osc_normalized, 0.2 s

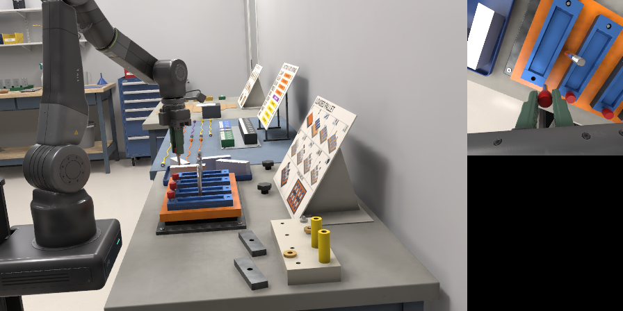R 332 255 145, 0 -1 -100, 51 -86 1, 19. Base. Camera 449 -1183 454, 3 97 -23, 100 -4 -6

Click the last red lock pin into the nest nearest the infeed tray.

[-0.039, 0.088, -0.065, 0.000, 0.000, 0.000, 0.84, 0.000, 0.000, 0.000]
